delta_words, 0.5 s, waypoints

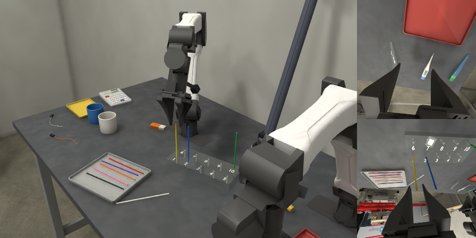R -16 502 921, -17 88 -44, 93 0 -36, 28. L 169 547 449, 3 100 4, 62 2 -78, 75. Camera 655, -1 47 88, 100 2 0

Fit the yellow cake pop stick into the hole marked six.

R left 1 down 19 near 1 tipaway 0 L right 0
